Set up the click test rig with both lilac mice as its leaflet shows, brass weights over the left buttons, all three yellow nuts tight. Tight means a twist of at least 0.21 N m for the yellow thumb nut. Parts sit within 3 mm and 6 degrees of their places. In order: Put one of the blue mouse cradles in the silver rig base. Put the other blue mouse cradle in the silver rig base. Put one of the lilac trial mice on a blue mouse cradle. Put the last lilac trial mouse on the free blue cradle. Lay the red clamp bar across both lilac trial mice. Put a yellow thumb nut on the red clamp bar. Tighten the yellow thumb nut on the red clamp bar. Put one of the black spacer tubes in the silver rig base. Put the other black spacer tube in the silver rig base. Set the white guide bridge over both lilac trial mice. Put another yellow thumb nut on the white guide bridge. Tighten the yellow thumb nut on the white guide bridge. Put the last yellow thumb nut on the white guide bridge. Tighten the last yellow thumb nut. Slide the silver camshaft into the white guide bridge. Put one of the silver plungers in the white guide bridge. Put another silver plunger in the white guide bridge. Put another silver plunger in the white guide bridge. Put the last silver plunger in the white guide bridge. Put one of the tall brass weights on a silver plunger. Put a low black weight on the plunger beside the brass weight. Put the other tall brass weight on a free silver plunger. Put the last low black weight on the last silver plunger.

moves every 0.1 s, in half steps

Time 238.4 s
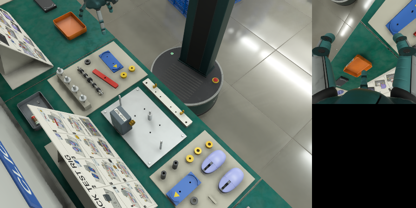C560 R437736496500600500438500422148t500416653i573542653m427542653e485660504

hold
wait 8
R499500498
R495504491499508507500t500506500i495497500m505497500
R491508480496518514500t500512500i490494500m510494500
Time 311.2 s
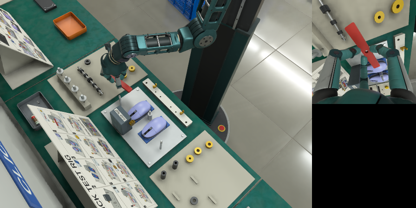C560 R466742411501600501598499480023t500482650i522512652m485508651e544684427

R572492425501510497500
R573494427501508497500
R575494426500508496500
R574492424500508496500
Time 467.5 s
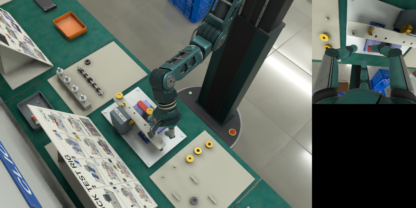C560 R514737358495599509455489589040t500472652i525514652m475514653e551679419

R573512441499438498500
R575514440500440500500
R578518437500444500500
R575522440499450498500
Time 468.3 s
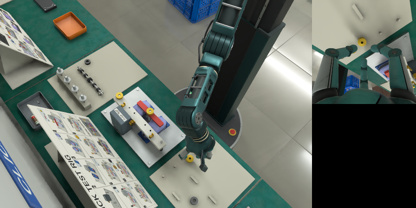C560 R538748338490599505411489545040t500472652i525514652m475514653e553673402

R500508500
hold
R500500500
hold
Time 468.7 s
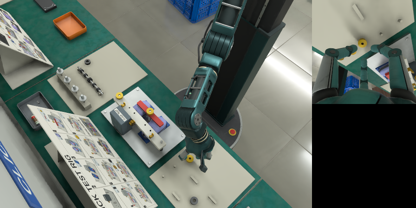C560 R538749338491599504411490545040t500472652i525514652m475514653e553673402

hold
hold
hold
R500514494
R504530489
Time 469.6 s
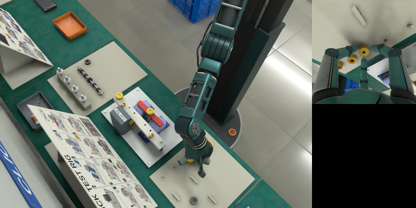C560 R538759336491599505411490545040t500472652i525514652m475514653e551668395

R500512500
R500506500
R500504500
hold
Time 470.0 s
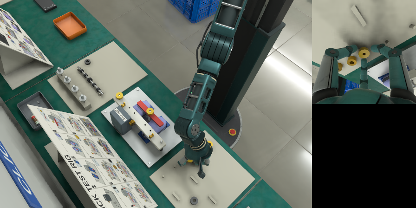C560 R538761336491599505411490545040t500472652i525514652m475514653e550667393

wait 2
Rt500503500i499499501m503498500
Rt500505500i497498501m505497500
Rt500505500i496498500
Rt500505500i495497500m505497500
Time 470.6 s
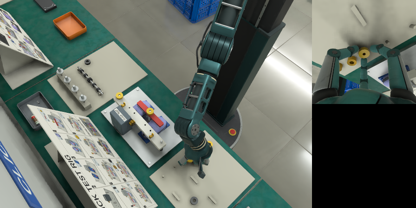C560 R538761336491599505411490545032t500476652i522513653m479512653e550667393

Rt500505500i495497500m505497500
Rt500505500i495497500m505497500
Rt500499500i498499500m501499500
Rt500505497i492496496m508495495
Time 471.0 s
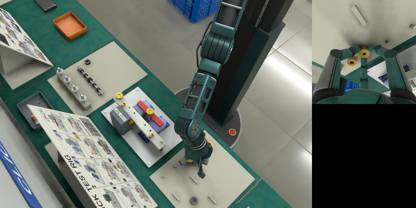C560 R538761336491599505411490545026t500479653i519511653m482511654e550667393

Rt500512494i486492492m516491491
Rt500516493i481489489m520488488
R500498500
R500496500
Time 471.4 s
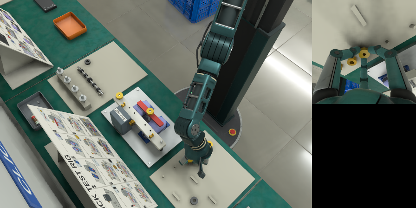C560 R538761336491599505411490545023t500481652i517510652m483510652e550667393

R500494500
R500488500
R500482500
R500478500
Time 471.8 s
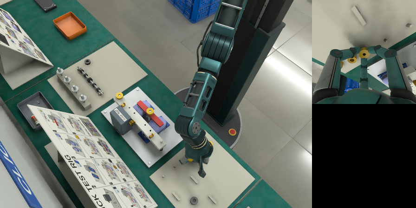C560 R538758336491599505411490545023t500481652i517510652m483510652e551669396

R500476500
R498478501
R498482501
R500490500
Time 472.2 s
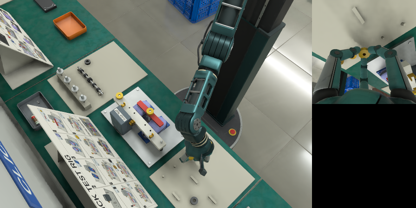C560 R538753336491599504411490545023t500481652i517510652m483510652e552671398

hold
hold
hold
R496490501500490500500
R493480504500478500500
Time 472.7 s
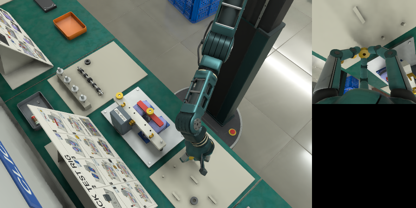C560 R538752336491599504410490542023t500481652i517510652m483510652e552671399

R488476505500466500500
R485480504500456500500
R484482506500448500500
R484486506502442499500
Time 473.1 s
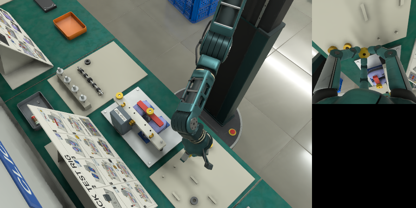C560 R535748337490599501401490512023t500481652i517510652m483510652e550669397

R484488506502440499500
R484488506500440500500
R487490506500440500500
R487490506503440500500
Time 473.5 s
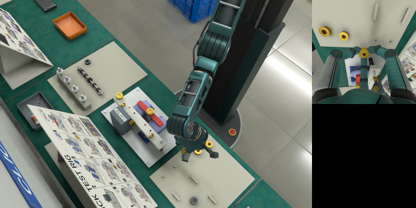C560 R532746339491599496406490467023t500481652i517510652m483510652e547665392

R487490506503440500500
R488492505500440500500
R488494505500440500500
R488492505500440500500
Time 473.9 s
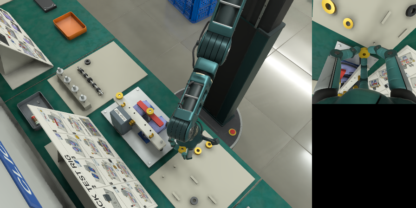C560 R529744340493600493431490429023t500481652i517510652m483510652e546661388

R488492505503440500500
R488494505503440500500
R487494503500440500500i482491490m519487488
R488494505500440500500m519487488
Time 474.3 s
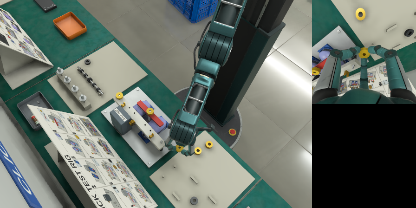C560 R526742341497600491470491405023t500481652i517510652m483510652e546660386

R488494505501440502500i482491491m519487489
R488494505501440502500i482491491m519488489
R490494503500440500500i482491491m519487489
R488494505500440500500i482491491m519487489
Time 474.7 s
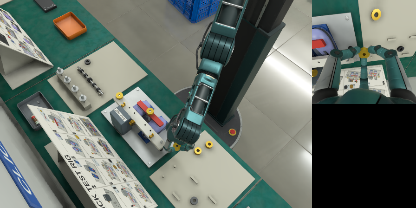C560 R524741342502600491515491402023t500481652i517510652m483510652e549662388

R488494505501440502500i482491491m519487489
R490496506501440502500i482491491m519487489
R490494503498440501500i482491491m519487489
R488494505500440500500i482491491m519487489
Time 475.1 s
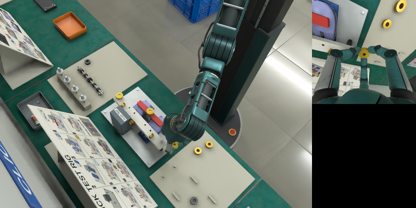C560 R521740343505600493557491418023t500481652i517510652m483510652e551667393

R488494505500440500500i482491491m519487489
R487494503500440500500i482491491m519487489
R488494505498440501500i482491491m519487489
R488496505498440501500i482491491m519487489
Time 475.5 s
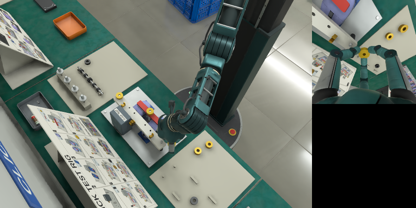C560 R518738343508600496587491452023t500481652i517510652m483510652e553671399

R488496505501440502500i482491490m519487489
R485494504501440502500i482491490m519487489
R487494506498440501500i482491491m519487489
R487494506498440501500i482491491m519487489
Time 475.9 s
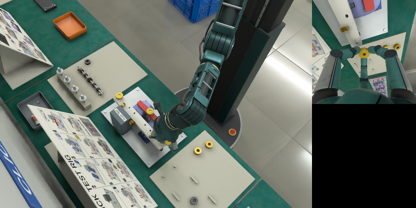C560 R516737345508600500600492496023t500481652i517510652m483510652e554675405

R487496506500440500500i482491491m518487489
R484496506500440500500i482491491m519487489
R484496506498440501500i482491491m519487489
R484500506498442501500i482491491m519487489
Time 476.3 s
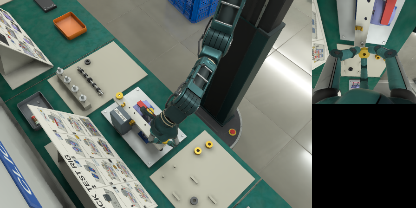C560 R512736346507600503591492540023t500481652i517510652m483510652e554677410

R484504506500452500500i482491491m519487489
R487506506500464500500i482491491m519487489
R493510504499478498500i482491491m518487489
R498512501i482491491m518487489
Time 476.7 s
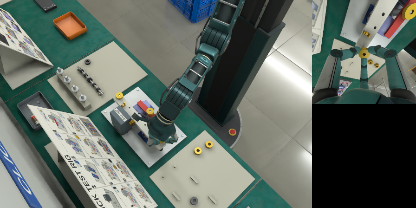C560 R510738347506600505576492564023t500481652i517510652m483510652e553678412

R500508500500498500500i482491491m518487489
Ri482491491m518487489
R500500500t499514493i482491491m518487489
Rt499514493i482491491m518486489
Rt499514493i482491491m518486489
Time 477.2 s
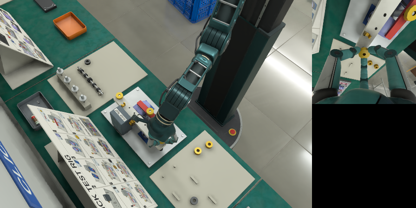C560 R510739347506600505576492565023t500481652i517510652m483510652e553678412

Rt499514493i482491490m518486489
Rt499514493i482491490m518486489
Rt499514493i482491490m518486489
Rt499514493i482491491m518486489
Rt499514493i482491491m518486489
Rt499514493i482491491m518486489
R500502500t499514493i482491490m518486489
R500504500t499514493i482491490m518486489
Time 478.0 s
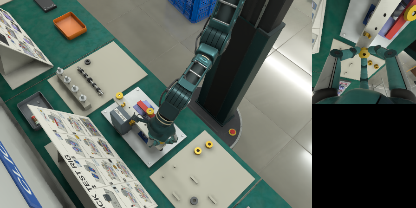C560 R510739347506600505576492565023t500481652i517510652m483510652e553678412

R500504500t499514493i482491490m518486489
R500504500t499514493i482491491m518486489
R500506500t499514493i482491491m518486489
R500508500t499514493i482491491m518486489
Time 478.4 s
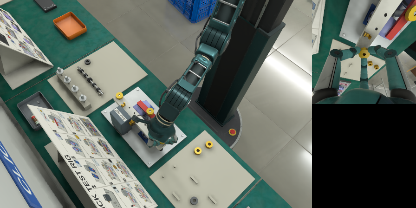C560 R510740347506600505576492565023t500481652i517510652m483510652e553678412

R500508500t499514493i482491490m518486489
R500508500t499514493i482491490m518486489
R500506500498510501500t499514493i482491491m518486489
R500502500498526501500t499514493i482491491m518486489
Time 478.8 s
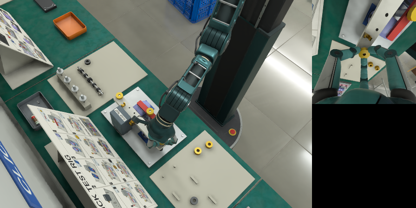C560 R510742347506600504578493563023t500481652i517510652m483510652e553678412

R500502500500548500500i482491491m518486489
R500502500502570499500t499514493i482491491m518486489
R501502502502592499500t499514493i482491491m518486489
R501502502501610502500t499514493i482492491m518486489
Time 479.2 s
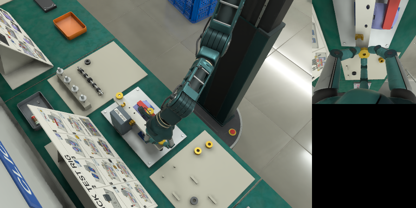C560 R510742347508600501598492517023t500481652i517510652m483510652e553676408

R501502502501616502500t499514493i482492491m518486489
R501502502500616500500t499514493i482492491m518486489
R501500502502616499500t499514493i482492491m518486489
R501500502502616499500t499514493i482492491m518486489
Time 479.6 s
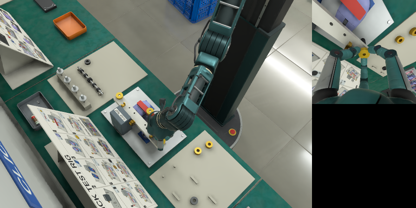C560 R510742347505600494576492436023t500481652i517510652m483510652e548669397

R502502499502616499500t499514493i483492491m518486489
R502500499502618499500t499514493i482492491m518486489
R502500499502618499500i483492491m518486489
R502500499500616497500t499514493i483492491m518486489
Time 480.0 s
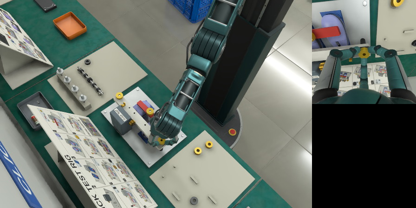C560 R510742347499600493499493400023t500481652i517510652m483510652e540658387

R502500499499616498500t499514493i483492491m518486489
R502500499499618498500t499514493i483492491m518486489
R502500499499618498500t499514493i483492491m518486488
R499500498499616498500t499514493i483492491m518486489
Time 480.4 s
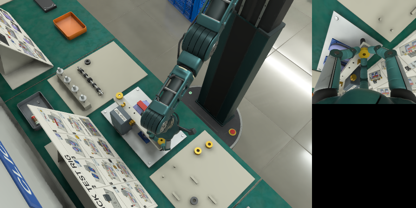C560 R510742347493600496423492437023t500481651i517510652m483510652e534655388

R499500498499616498500t499514493i483492491m518486488
R499500498497616500500t499514493i483492491m518485488
R499500498497618500500t499514493i483492491m518485488
R499500498497618500500t499514493i483492491m518486489
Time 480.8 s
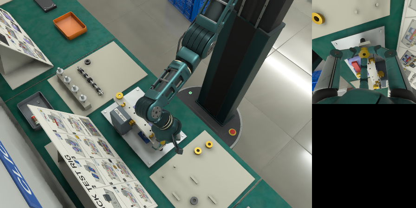C560 R510742347492600503402492519023t500481652i517510652m483510652e537665399

R499500498497618500500t499514494i483492492m518486489
R497500500496618501500t499514494i483492492m518486489
R498500501496616501500t499514493i483492491m518486488
R498500501498616501500t499515493i483492491m518485488
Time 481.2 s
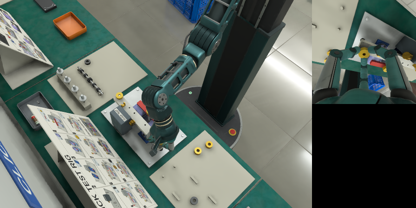C560 R510742347497600508452492587023t500481652i517510652m483510652e544674409

R498500501498614501500t499515493i483492491m518485488
R498500501497608503500t499515493i483492491m518485488
R500500500497570503500t499515493i483492491m518486489
Rt499515493i483492491m518486489
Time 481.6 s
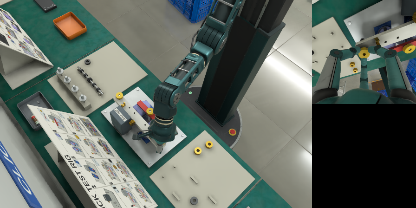C560 R510742347502600507522492597023t500481652i517510652m483510652e550677413

R500498500498504501500t499515493i483492491m518485489
Rt499515493i483492491m518485489
Rt499512495i486494494m514488492
R500498500503500500500t500504498i495497498m506495497
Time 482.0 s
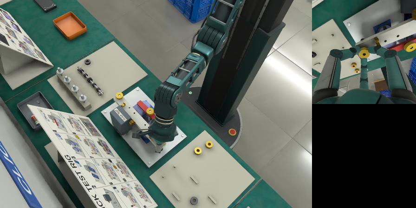C560 R510742347502600507524493597023t500481652i517510652m483510652e551678414

R500496500507498499500t500499500i501500500m499500500
R500494500506490500500t500499500
R500494500503476500500t500499500i501501500m499501500
R501494502500442500500t500498499i502501499m499501499
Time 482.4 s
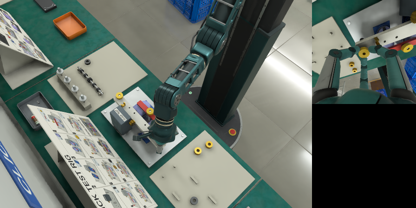C560 R510741347501599511515489598027t500478652i519511652m481511653e550677412

R503494503500408500500t500497499i503501499m498501499
R501498502500392500500i502501500
R500500500502388499500t500499500m498501500
R499500498500386497500t500499501
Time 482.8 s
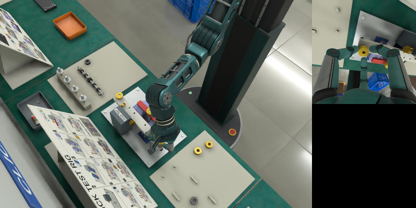C560 R510741347493599509443489581032t500475651i521512652m479512652e544673408

R499500498499386498500
R500500500500388500500i501500500
R501498502502388499500
R500498503502386499500
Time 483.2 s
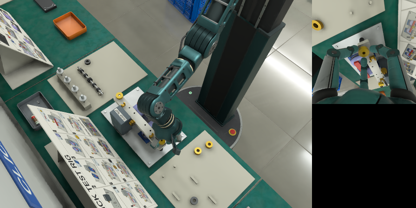C560 R510741347489599501401489510034t500475652i522513652m478512652e538666399

R498500501500386500500
R500500500500388500500
R500498500502388499500m499500500
R500498500501386502500
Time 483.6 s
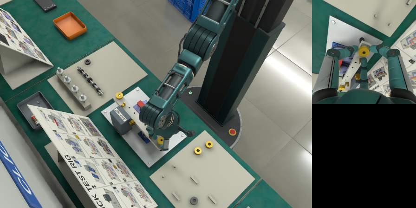C560 R510741347493599492428489432034t500475652i522513652m478513652e536659391

R500498500501388502500
R502500499500388500500
R499500498500388500500
R500502500501386502500
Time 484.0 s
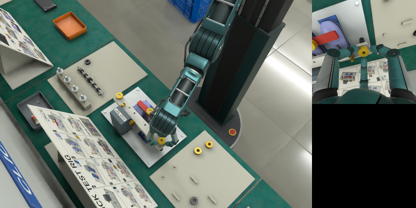C560 R510741347501599489503489401034t500475652i522513652m478513652e541661391

R500502500501386502500
R500500500500388500500
R500500500500388500500
R500500500498386501500
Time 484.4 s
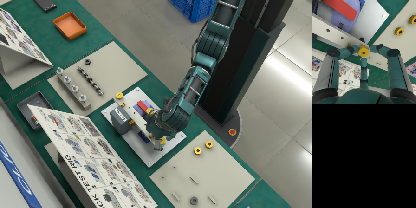C560 R510741347509599494577489438034t500475652i522513652m478513652e548669397

R502500499498386501500
R502502499498388501500
R500504500500388500500
R500504500500386500500
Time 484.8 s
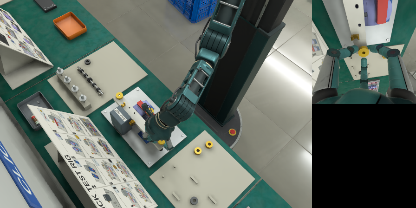C560 R510741347511599503598489518034t500475652i522513652m478513652e552675407

R500504500497392500500
R499502498497430500500
hold
R500500500500496500500
